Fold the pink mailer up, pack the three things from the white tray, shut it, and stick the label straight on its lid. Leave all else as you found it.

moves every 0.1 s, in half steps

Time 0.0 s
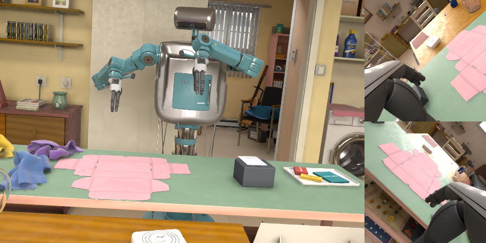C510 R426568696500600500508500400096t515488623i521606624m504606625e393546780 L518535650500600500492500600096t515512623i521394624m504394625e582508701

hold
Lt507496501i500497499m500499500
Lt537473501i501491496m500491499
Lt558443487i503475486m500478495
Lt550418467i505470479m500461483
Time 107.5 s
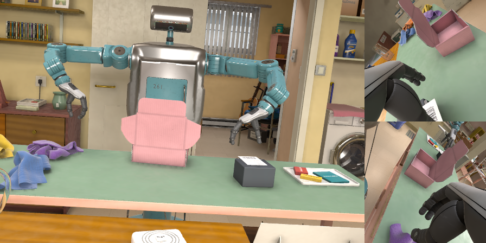C510 R392572652499600500595501468030t515525624i522569625m504570625e348511723 L568578615500600500596500528096t515512623i521395624m504394625e598511686

R500500500
hold
L502500502
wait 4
B500501500
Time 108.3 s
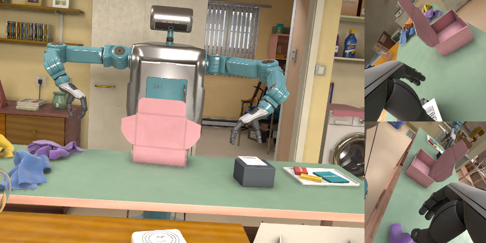C510 R392572652499600500595501468030t515525624i522569625m504570625e348511723 L568578615500600500596500528096t515512623i521395624m504394625e598511686

B500507500
B500518500
B500530500
B500540499
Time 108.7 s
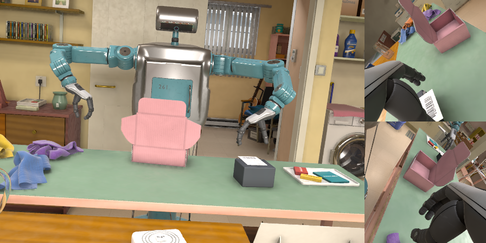C510 R401572652499600500595501468030t515525624i522569625m504570625e355511723 L577578616500600500596500528096t515512623i521395624m504394625e605511687

B500548499
B500555499
B500561499
L502502500 B500564499
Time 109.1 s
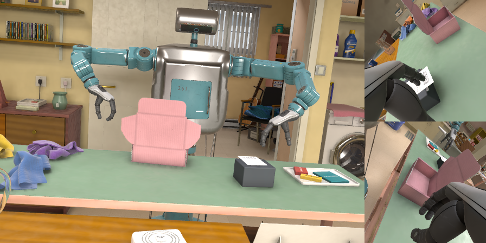C510 R425572654499600500595501468030t515525624i522569625m504570625e378511725 L602578616500600500596500528096t515512623i521395624m504394625e629511687

B500566499
B500566499
B500563499
B500559499
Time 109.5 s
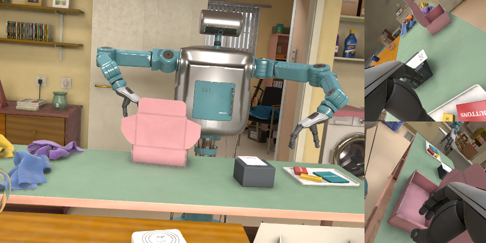C510 R454572655499600500595501468030t515525624i522569625m504570625e407511726 L630579617500600500596500528096t515512623i521395624m504394625e657511688

B500553499
B500545499
B500536499
B500527499
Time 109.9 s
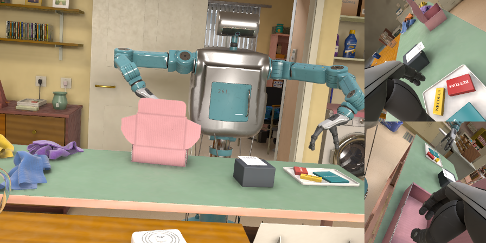C510 R472572656499600500595501467030t515525624i522569625m504570625e427511727 L648579618500600500596500527096t515512623i521395624m504394625e678511689

B500516500
hold
hold
B500500500
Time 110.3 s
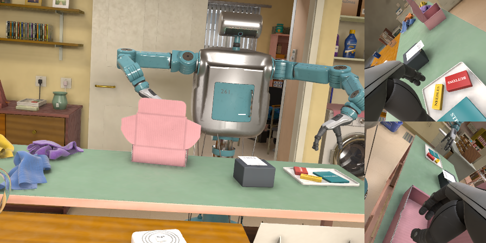C510 R474572656499600500595501468030t515525624i522569625m504570625e431511727 L650578618500600500596500528096t515512623i521394624m504394625e682511689

hold
hold
hold
hold
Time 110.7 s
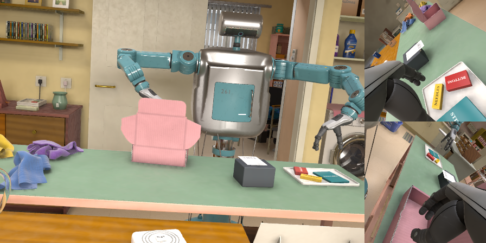C510 R475572656499600500595501468030t515525624i522569625m504570625e432511727 L651578618500600500596500528096t515512623i521395624m504394625e682511689

hold
hold
hold
hold
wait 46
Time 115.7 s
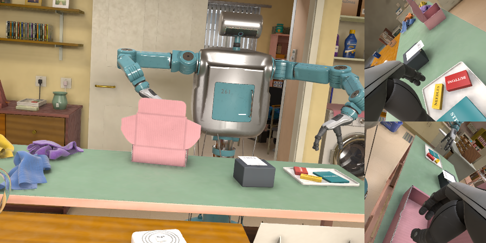C510 R475572656499600500595501468030t515525624i522569625m504570625e432511727 L651578618500600500596500528096t515512623i521395624m504394625e682511689

L508528500
L514556500500498500500
L520582499
L520590499
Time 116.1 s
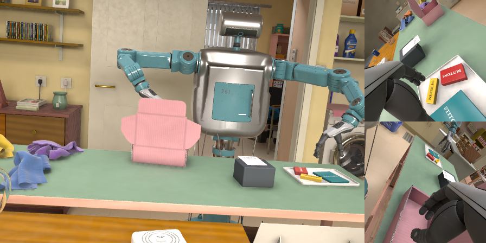C510 R475572656499600500595501468030t515525624i522569625m504570625e432511727 L654588618500600500596500528096t515512623i521394624m504394625e680517688

L514582501
L506564500
L502552500
L500546500
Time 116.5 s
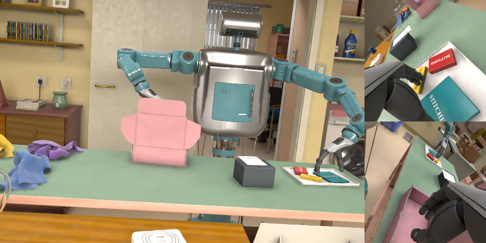C510 R475572656499600500595501468030t515525624i522569625m504570625e432511727 L655603618500600500596500528096t515512623i521394624m504394625e676527686

L500528500
hold
hold
hold
hold
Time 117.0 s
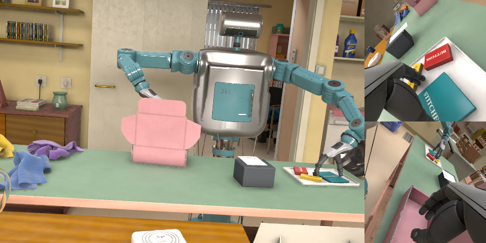C510 R475572656499600500595501468030t515525624i522569625m504570625e432511727 L655606618500600500596500528096t515512623i521394624m504394625e675529685

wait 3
Lt500490501i500508501m500505500
hold
Lt500494501i500507500m500505500
Lt500502500i500505500m500505500
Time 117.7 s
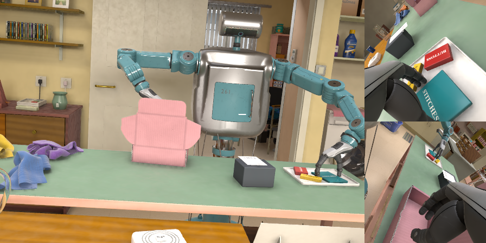C510 R475572656499600500595501468030t515525624i522569625m504570625e432511727 L655606618500600500596500528088t515504624i521403625m504398625e675529685

Li500505500m500505500
Li500506500m500505500
Li500505500m500505500
Li500506500m500505500
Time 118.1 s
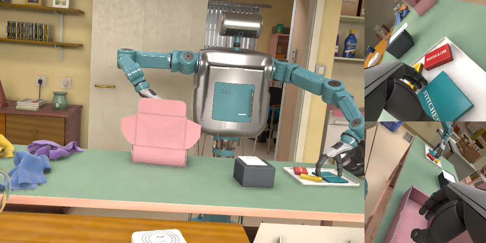C510 R475572656499600500595501468030t515525624i522569625m504570625e432511727 L655606618500600500596500528085t515507624i521409625m504405625e675529685

Li500506500m500505500
Li500501500m500505500
Lm500505500
Lm500505500
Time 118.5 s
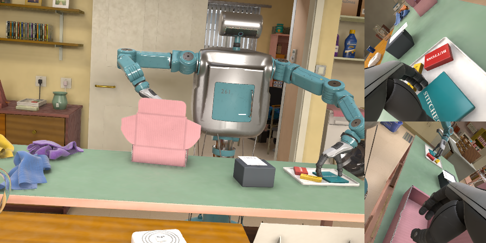C510 R475572656499600500595501468030t515525624i522569625m504570625e432511727 L655606618500600500596500528082t515508624i521411625m504411625e675529685

Lm500505500
Lt500494501i500503500m500501500
Lt500490502i500506500m500501500
Lt500490502
Lm500503500
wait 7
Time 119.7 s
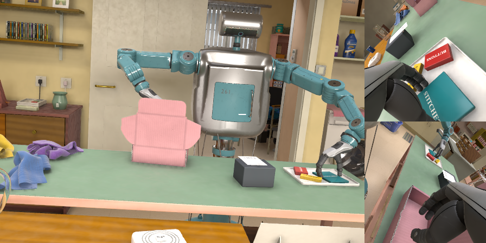C510 R475572656499600500595501468030t515525624i522569625m504570625e432511727 L655606618500600500596500528079t515506624i521413625m504412625e675529685

L500492500
L498468500
L494442504t500492501i500504500
L486420511500504500500t500494500i500503500m500502500
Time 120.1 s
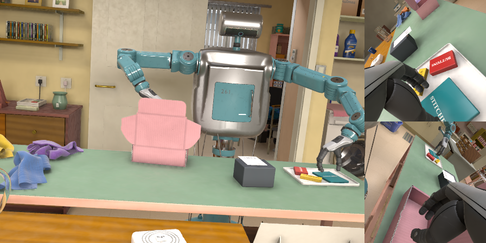C510 R475572656499600500595501468030t515525624i522569625m504570625e432511727 L655598619500600500596500528067t515498626i521417625m504415625e678525687

L475410519500508500500t500494500i500504500m500502500
L461406525500508500500t500503499i500504500m500504500e531440523
L453422526502508500500t500502499i500505500m500505500
L465458517t500501499i500505500m500505500
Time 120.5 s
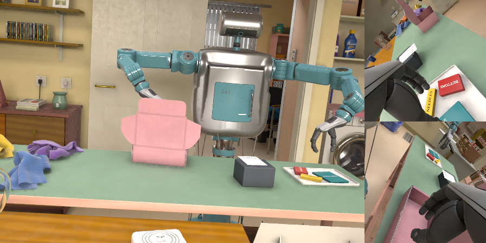C510 R475572656499600500595501468030t515525624i522569625m504570625e432511727 L647581623501600500597499523061t515497625i521423625m504419625e684514692

Li500505500m500505500
L500500498500502502500t500496500i500505500m500505500
Lt500495500i500504500m500505500
L500500500500500500500i500504500m500505500
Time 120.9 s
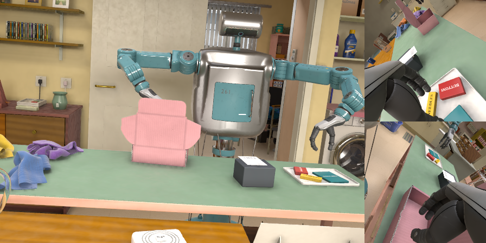C510 R475572656499600500595501468030t515525624i522569625m504570625e432511727 L646580624500600500598500522051t515493625i521428625m504425625e684513692

Lt500495500i500504500m500505500
Lt500495500i500504500m500505500
L500500500t500495500i500504500m500505500
Lt500494500i500504500m500505500
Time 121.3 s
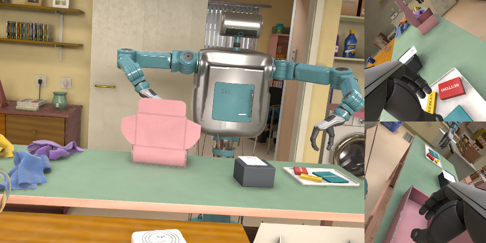C510 R475572656499600500595501468030t515525624i522569625m504570625e432511727 L646581624500600500598500522040t515487625i521433625m504431625e684513692

Lt500494500i500504500m500505500
Lt500494500i500504500m500505500
Lt500494500i500504500m500505500
Lt500494500i500505500m500505500
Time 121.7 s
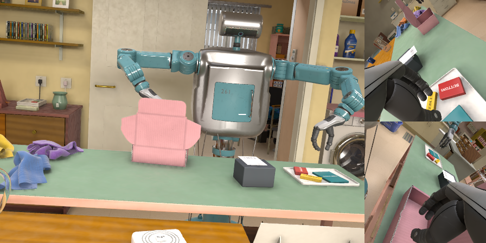C510 R475572656499600500595501468030t515525624i522569625m504570625e432511727 L646581624500600500598500522027t515480625i521438625m505438625e684513692

Lt500494500i500505500m500505500
Lt500493500i500505500m500505500
Lt500493500i500505500m500505500
Lt500493500i500505500m500505500
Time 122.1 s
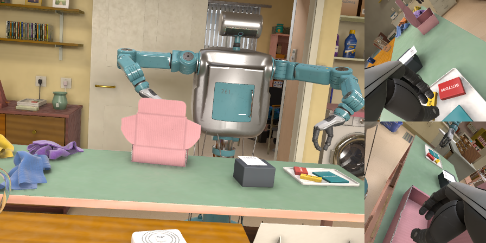C510 R475572656499600500595501468030t515525624i522569625m504570625e432511727 L646581624500600500598500522014t515472625i521444625m505444626e684513692

Lt500493500i500505500m500506500
Lt500494500i500505500m500505500
Lt500494500
Lt500495500i500501500m500499500
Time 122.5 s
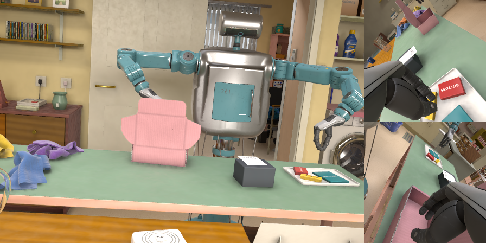C510 R475572656499600500595501468030t515525624i522569625m504570625e432511727 L646581624500600500598500522001t516465625i521449626m505449626e684513692

L500502500t500502500i500490500m500489500
L502504498t500509500i500484501m500488499
L504506498t500515500i500482501m500485500
L504508498t500518500i500481500m500485500
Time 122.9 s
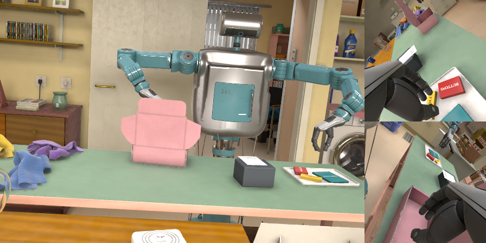C510 R475572656499600500595501468030t515525624i522569625m504570625e432511727 L647581623500600500598500522026t516474625i521433627m504435625e684513692

L504510498500498500500t500519500i500481499m500483501
L504510496t500519500i500480499m500482501
L506512496t500519499i500481499m500480500
L506512496t500518499i500482499m500478499
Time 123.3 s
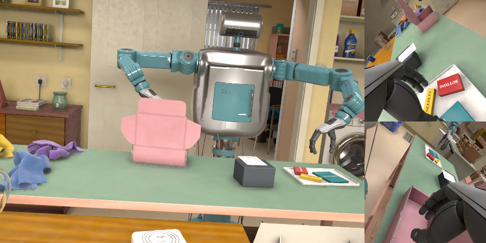C510 R475572656499600500595501468030t515525624i522569625m504570625e432511727 L648584623500600500597500523073t515497625i521408626m504411626e684515691

L506514496500498500500t500517498i500483498m500479499
L506514496i500489499
L508516494500498500500t500506499
L508516494
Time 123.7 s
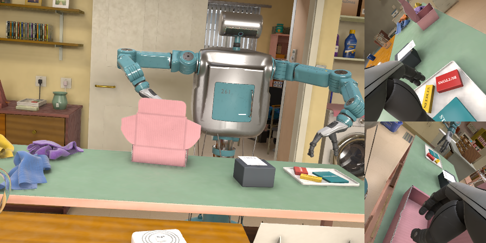C510 R475572656499600500595501468030t515525624i522569625m504570625e432511727 L649587622500600500597500524096t515512623i521394624m504394625e683516690

L508516494500498500500t500501500
L508518494
L510518494500498500500
L510518496500498500500
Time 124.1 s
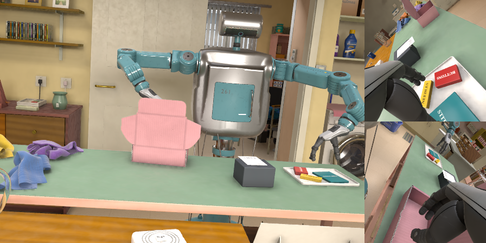C510 R475572656499600500595501468030t515525624i522569625m504570625e432511727 L651590621500600501597500525096t515512623i521394624m504394625e682519689

L510518496
L508518494498498500500
L506516494
L506516494500498500500
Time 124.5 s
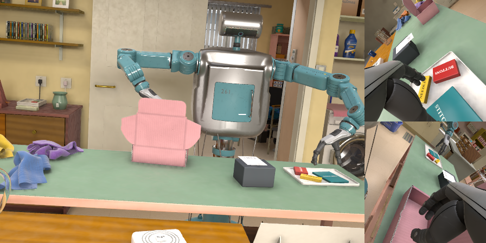C510 R475572656499600500595501468030t515525624i522569625m504570625e432511727 L653594620500600500596500526096t515512623i521394624m504394625e681521689

L508514494500498500500
L508514496500498500500
L506512498500498500500
L504512496
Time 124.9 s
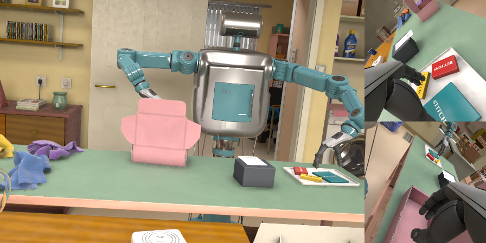C510 R475572656499600500595501468030t515525624i522569625m504570625e432511727 L654597619500600500596500528096t515512623i521394624m504394625e679523688

L504510496
L504510496
L506508498500498500500
L504506498
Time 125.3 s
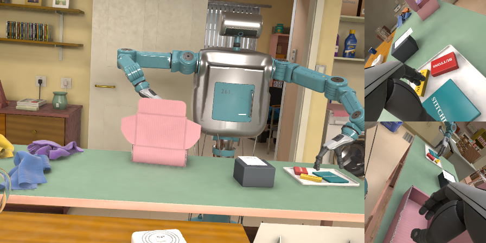C510 R475572656499600500595501468030t515525624i522569625m504570625e432511727 L655599618500600500596500529096t515512623i521394624m504394625e678525687

L504504498
hold
hold
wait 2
L504520496500496500500
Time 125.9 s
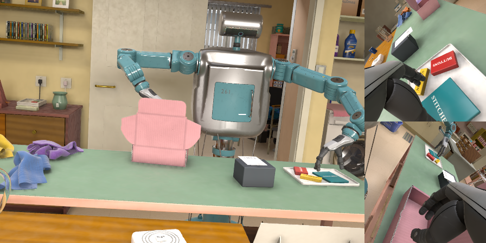C510 R475572656499600500595501468030t515525624i522569625m504570625e432511727 L655599618500600500596500529096t515512623i521394624m504394625e678525687

L508540492500494500500
L506544494500494500500
L504534496
L502518500
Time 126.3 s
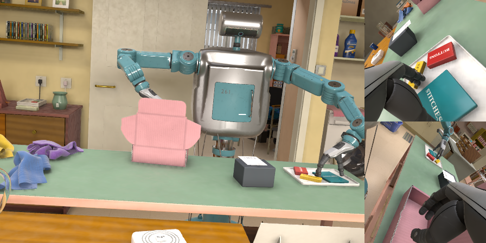C510 R475572656499600500595501468030t515525624i522569625m504570625e432511727 L656607617500600500595500532096t515512623i521394624m504394625e674530685

L500508502
hold
L500502500
hold
L500502502500502498500t500495501i500504501m500505500
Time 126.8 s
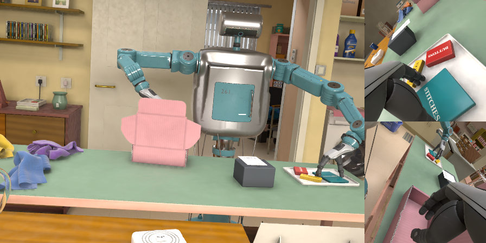C510 R475572656499600500595501468030t515525624i522569625m504570625e432511727 L657607617499600500595501532096t515512623i521394624m504394625e674531685

L498500504500506498500e498492496
Lt500496501i500506501m500506500
L500500502t500493500i500506500m500506500
Li500505500m500506500
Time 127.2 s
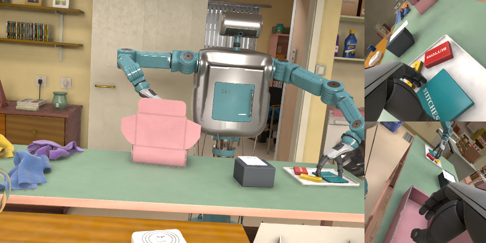C510 R475572656499600500595501468030t515525624i522569625m504570625e432511727 L656607618500600500596500530088t515504624i521403626m504400625e674530685

Lt500494500i500504500m500506501
Lt500494500i500505500m500506501
Lt500499500i499500500m500506500
Li500499500m500505500
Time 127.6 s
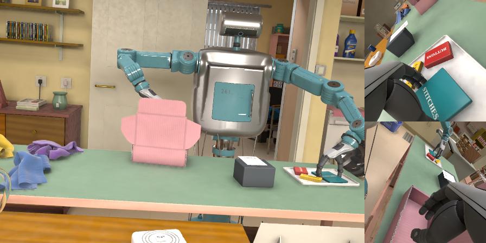C510 R475572656499600500595501468030t515525624i522569625m504570625e432511727 L656607618500600500596500530083t516502624i521404625m504405625e674530685

Lt500494501i500503501m500501500
Lt500486501i500508501m500501500
Lt500481501i500511501m500504500
L500490500500502500500t500481500i500512500m500505500
L498468502m500506500
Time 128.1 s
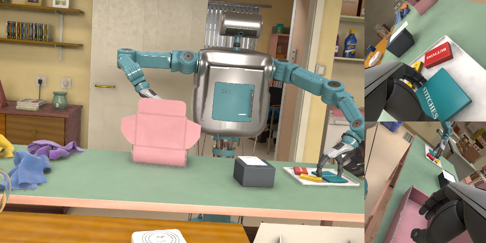C510 R475572656499600500595501468030t515525624i522569625m504570625e432511727 L656606618500600500596500529080t515500624i521405625m504404625e674530685

L494444504500502500500i499512501
L488424510500504500500
L475412517502506500500e535442521
L465404525502508500500e535438525
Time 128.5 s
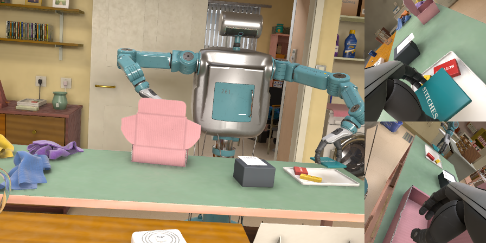C510 R475572656499600500595501468030t515525624i522569625m504570625e432511727 L653590620500600500597500526080t515500624i521405625m504404625e681520689

L447416530500510500500e527448523
L425438533500512502500e515462515
L407464535500512502500e504474502
L397484534502510500500e492484490
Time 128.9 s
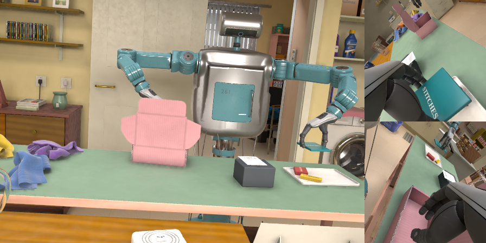C510 R475572656499600501595501468030t515525624i522569625m504570625e432511727 L636579627500600500598500518080t515500624i521405625m504404625e685511692

L393494534502510500500e487488486
L391498534500510502500e481490479
L391500534500510502500e473490471
L391498532500510500500
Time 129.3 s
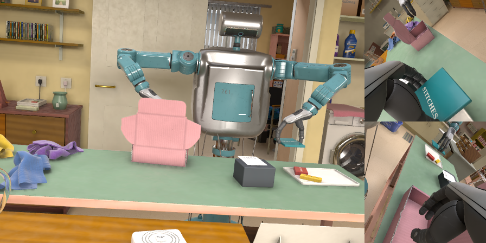C510 R475572656499600501595501468030t515525624i522569625m504570625e432511727 L614578634500600500599500511080t515499624i521405625m504404625e681509688

L393498534500510500500
L393496534500510502500
L393498534500510502500e447486460
L391498532500510500500e437482458
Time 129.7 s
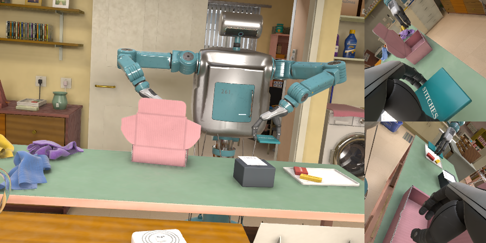C510 R475572656499600500595501468030t515525624i522569625m504570625e432511727 L591578641500600500600500504080t515499624i521405625m504404625e671507680

L391498532500510500500e429482457
L391498532500510500500e427486461
L393500528500510502500e421494463
L391502518500508502500e411500465
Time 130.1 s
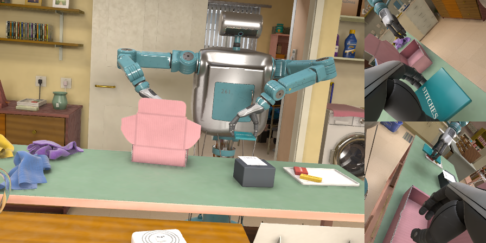C510 R475572656499600501595501468030t515525624i522569625m504570625e432511727 L569578647500600500600500497080t515499624i521405625m504404625e656504671

L388506508e403506469
L388508498500504500500e399512474
L388508494e397518482
L388508492500504502500e396522490
